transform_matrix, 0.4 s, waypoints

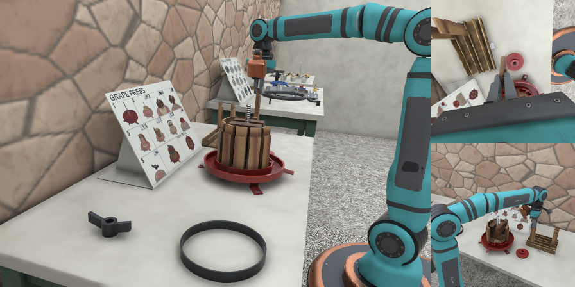R 550 -321 245, 0 -1 -100, -99 11 0, 8. Base. Camera 465 961 418, 18 -94 -30, -98 -20 5
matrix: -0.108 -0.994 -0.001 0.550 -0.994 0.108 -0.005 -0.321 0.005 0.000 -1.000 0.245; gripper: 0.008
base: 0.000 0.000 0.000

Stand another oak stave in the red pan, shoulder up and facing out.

matrix: -0.104 -0.995 -0.002 0.484 -0.995 0.104 0.002 -0.158 -0.002 0.002 -1.000 0.229; gripper: 0.000
